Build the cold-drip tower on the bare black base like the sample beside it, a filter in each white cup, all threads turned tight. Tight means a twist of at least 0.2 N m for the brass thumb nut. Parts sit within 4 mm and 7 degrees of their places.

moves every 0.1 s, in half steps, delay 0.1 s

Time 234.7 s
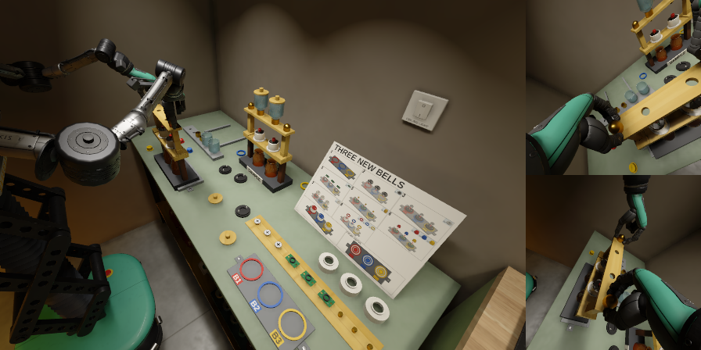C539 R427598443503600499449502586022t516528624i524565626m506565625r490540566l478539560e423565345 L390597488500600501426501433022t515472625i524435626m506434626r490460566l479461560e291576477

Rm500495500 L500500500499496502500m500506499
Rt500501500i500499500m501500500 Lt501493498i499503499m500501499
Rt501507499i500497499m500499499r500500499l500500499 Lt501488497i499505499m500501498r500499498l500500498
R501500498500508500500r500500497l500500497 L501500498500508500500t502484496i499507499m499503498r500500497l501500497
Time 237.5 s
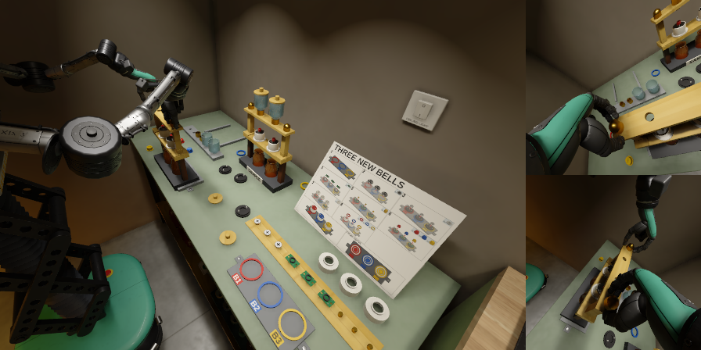C539 R427598444502600500439501579033t515522624i524571625m507570625r490540565l479539559e422564347 L390597488500600501434501425034t515478625i523430626m506429625r490460566l478461559e292575478

Rt500503500i500497500m500497500 Lt500496500i500504500m500502500
Rt500505500i500495500m500495500 Lt500494500i500507500m500505500
R501500498t500505500i500495500
Rt500505500i500495500m500495500 Lt500495500i500507500m501505500
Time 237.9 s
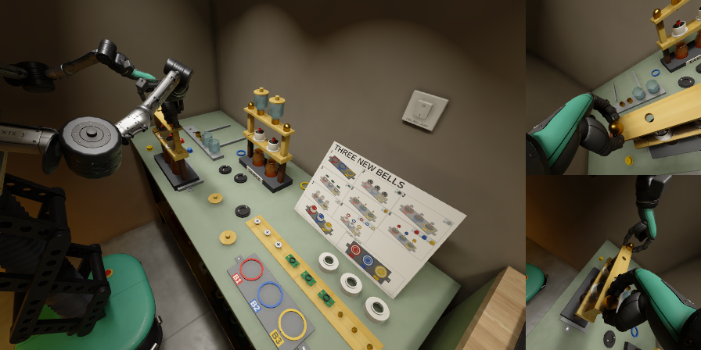C539 R427598444502600500439501579028t515525624i524568625m507568625r490540566l479539559e422564347 L390597488500600501434501425028t515475625i524433626m506431625r490460566l478461560e292575478

Rt500504500i500495500m500495500 Lt500495500i500502499m501505500
Rt500502500i500494500m500495500 Lt500500499i500501499m500505500
R500500500501508498500t500503499i500498499m500499499 L500500500500508500500t500500499m500505500
R500500500501548498500t501508498i499498499m499498499r500500499l500501499 L500500500499548502500t500494498i500506499m500501499
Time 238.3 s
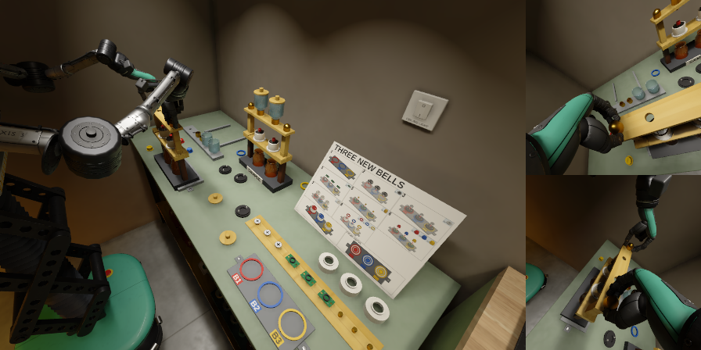C539 R427598444502600500439501580021t515527625i524563626m507563626r490540566l479539559e422564347 L390597488500600501434501425021t515472625i524436626m507436626r490460566l478461560e293575478

R503500499500590500500t501513496i499497498m499497498r500500497l501500497 L500500500499588502500t500488498i499507499m500501499r500500498l501499498
R501498498500608500500t502512497i499496499l501501497 L497498501500606500500t500487498m500501499r500500497
R500498500503610499500i499494498m500494498r500500497 L497498501500610500500t500487497i499508498m500503498l501499497
R499498502503612499500r500500497l501501497 L499500502498612499500i499509497m500504498r500500497
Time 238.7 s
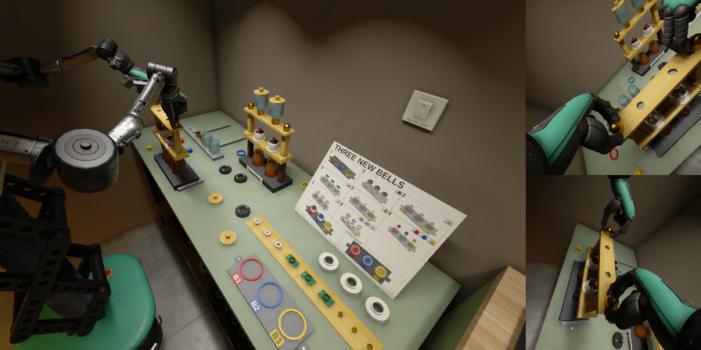C539 R427598443502600499488501599019t514530624i524564625m506564625r490540563l479539557e424566338 L390597488499600501405499468019t515471625i524436626m506436625r490460564l479460558e286572480

R501498503502616501500i499493498 L501500503498612499500t501488497r500500497l500500498
R501498503502616501500r500500497l500500498e487506551 L501500503498614499500l500500498
R502498501502610501500t502509498i499495499m500496498l500500498 L500500500500610500500t501490497i498507498r500500498
R500496500501574498500t501503499i499498499m500498499r500501500l501500500 L501500498500572500500t500496499i499503499m500501499r500500501l501500500
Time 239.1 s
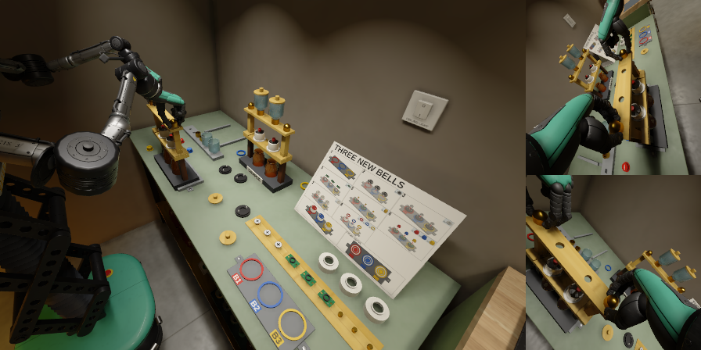C539 R427598443501600500564499577019t514529624i524563625m506563625r490540560l479540554e422568342 L390597488499600501412499548019t515470625i525437626m507437625r490460561l479460555e293570481

R500498500498526499500t500499500i500501500m500501500r500500502l500500501 L501500498500524500500t500501500i500499500m500499500l500500501
R500498500498464499500t500499500i500502500m500501500r500500502 L498498499500464500500t500501500m500498500
R499498497498414499500t500499500i500502500m500502500l500500501 L498498499500414500500t500502500i500498500m500498500l500500501
R499498497498390499500t500498500i500503500m500503500e523484440 L498498499501390498500t500502500i500498500m500497500
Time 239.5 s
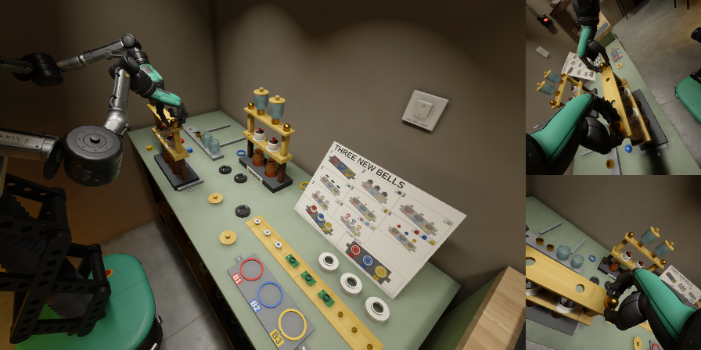C539 R427598444502600500579499562022t514528624i524565625m506564625r490540561l479540555e421569346 L391597488499600500424499565022t515472625i525435626m507435625r491460562l479460556e298569480

R499498497498384499500t500495500i500505500m500506500 L499498497501386498500t500505500i500494500m500495500
R500500500499384502500r500500502l500500502 L501498498501390498500i500494500m500494501r500500502l500500502
R500500500499388502500t501502500i500498500m500498500r500500505l500499505 L503498499501392498500t500496500i499504500m500500501r500500504l500501503
R502500501501390503500t501506500i500495500m500495500 L503500499501392498500t500493500m500504501l500501503
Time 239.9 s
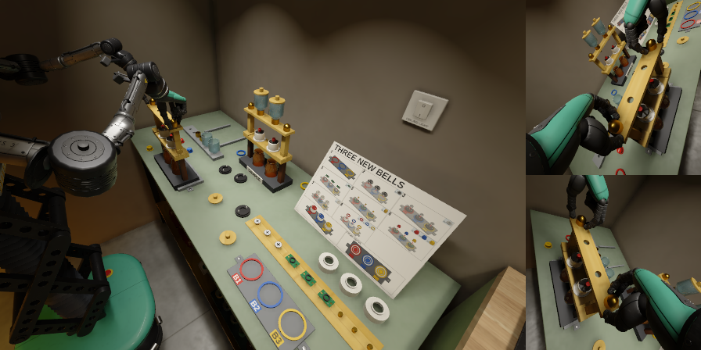C539 R427598443503600499510501600031t514524624i524570625m506570625r490540562l479540555e425566337 L390597488499600501401499490031t515476625i525430626m507430625r491460562l479460557e285570480

R500500500501390503500 L501500498501392498500
R497498501501422503500t500505500i500495500m500495500 L500498500501422498500t500494500i500507500m500506500
R497498501501466503500t500499500i500495500m500495500 L500498500500464500500t501499499i500502499m500502499
R500500500500492500500t500501500i499499500m500499500 Lt501494498i499504498m500503498
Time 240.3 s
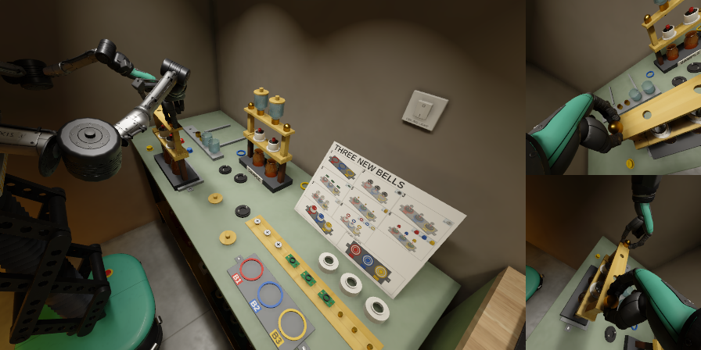C539 R427598444502600500442501582022t515528624i524565626m506565625r490540566l478539560e423564346 L391597488501600501431501427021t514471625i524436626m507433626r491460566l479461559e291574479

Rt501506498i499498499m500499499r500500499l501500499 L498500499t502489497i499504498m499505498r499500497l500499498
Rt501512497i499498499m500498498r500500497l501500497 Lt502486496i499506498m499506498l501500497
R500500500500502500500t501513497i499495499m500496498 L500498500500502500500l501499497
R500498500500532500500t501511497i499495498r500500497l501500497 L500498500500532500500t502489497m500505498r500500497l501499497
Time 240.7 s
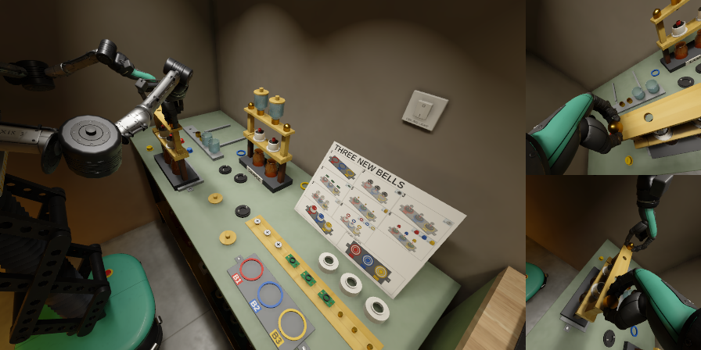C539 R427598444502600500439501580020t515529624i524564625m506564625r490540565l479539559e423564347 L390597488500600501434500425019t514470624i524437625m506434626r490460564l479461558e292574479

R500498500500576500500i499493498m500494498r500500497l501500497 L500498500499574502500t502492498i499504499m500504498
R498498499501602498500r500500497 L498498499499602502500i499505499r500500497l500500498
R498498499503610499500r500500497l500500498e497522463 L497498501500608500500t500490498m500504499r500499497l500500498
R500498500503612499500r500500497l500500498 L499498502501610498500t499488497i499507498m500505498l500500498
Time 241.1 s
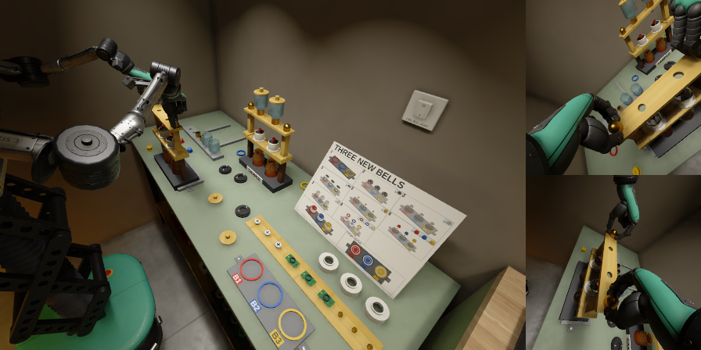C539 R427598443502600499480501598019t515530624i524564625m507563625r490540561l479539555e425565339 L390597488498600501408499461019t516470624i524437625m506435625r490460561l479460555e286571480

R504498501502614501500 L501500503498612499500r500499497l500499498
R504498501502616501500i499495498r500501498l500501498 L502500501498614499500l500499498
R502498501502616501500e483506562 L500500500498616499500r500499498
R500498500501590498500t501506499i500497499m500497499 L501500498498590499500t499494498i499503499m500503499r500499500
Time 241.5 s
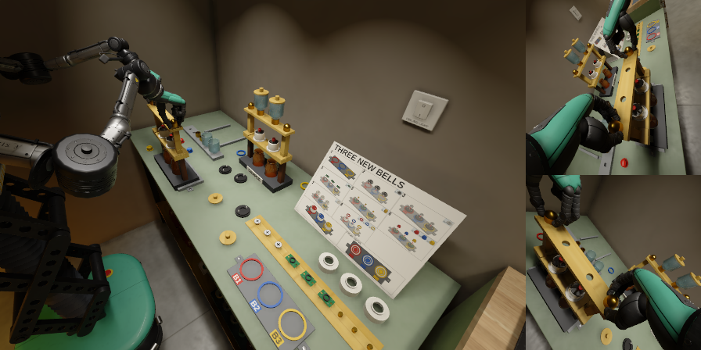C539 R427598443501600500558499582019t515529624i524564625m507563625r491540558l479539553e422569340 L390597488499600501408499540018t516469624i524437625m506435625r490459557l478459552e291569481

R500496500499546497500t500499500i500500501m500499500r500499501l500499501 L501500498500544500500t501500500i500499500m500501500r500500501l500501501
R500498500498488499500i500501500m500501500l500499501 L499498497500486500500t500501500m500499500
R498498499498430499500t500499500i500502500m500502500e520488454 L498498499500432500500t500501500i500498500m500498500
R497498497498396499500t500499500i500503500m500503500 L498498499500398500500t500502500i500498500m500497500
